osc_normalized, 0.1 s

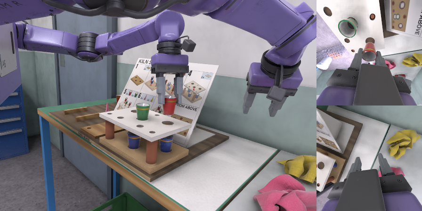R 696 -289 186, 34 45 -83, 80 -60 0, 52. L 519 -141 182, -2 -21 -98, 99 -12 0, 39. Base. Camera 246 -637 307, 42 87 -25, 91 -42 6

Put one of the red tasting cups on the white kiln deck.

[0.000, 0.000, 0.000, 0.000, 0.000, 0.000, -0.11, 0.000, -0.002, -0.017, 0.000, 0.000, 0.000, 0.38, 0.000, 0.000, 0.000]
